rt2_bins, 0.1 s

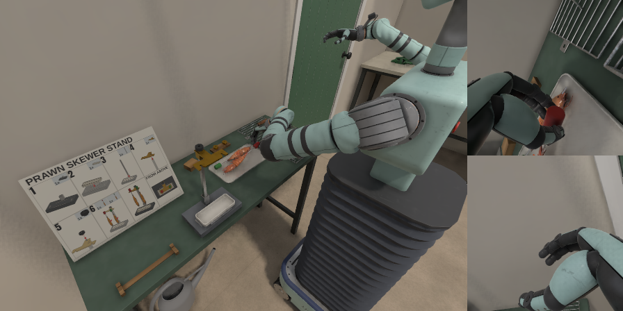R 448 -328 470, 20 93 -31, 98 -21 0, 49, tips 13 8 105, 20 71 105, 5 70 105. L 515 67 64, 0 34 -94, -100 1 0, 17, tips 13 -23 104, 20 -53 106, 6 -53 105. Base. Camera -70 770 727, 57 -53 -63, -69 -72 -2

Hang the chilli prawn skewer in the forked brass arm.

0 128 128 128 128 128 128 98 128 128 128 128 128 128 128 128 128 128 127 140 113 129 128 250 128 127 128 128 129 128 127 129 128 128 128 128
